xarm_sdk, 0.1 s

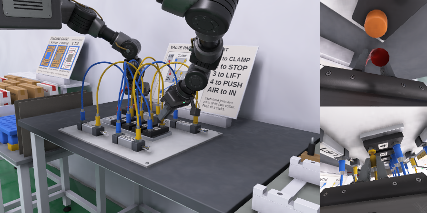R 461 -239 70, -2 67 -74, -100 -3 0, 15. L 651 91 17, 32 15 -93, -41 91 0, 30. Camera -284 -935 345, 70 67 -23, 69 -72 1
right.set_servo_cartesian([461.2, -238.7, 69.6, -179.9, 42.2, -88.5])
right.set_gripper_position(113)
left.set_servo_cartesian([650.5, 90.8, 16.9, 179.9, 20.8, -155.7])
left.set_gripper_position(228)

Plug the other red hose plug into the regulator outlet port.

right.set_servo_cartesian([461.4, -238.8, 67.6, -180.3, 41.8, -88.8])
right.set_gripper_position(0)
left.set_servo_cartesian([639.6, 135.1, 15.7, 180.3, 21.4, -150.1])
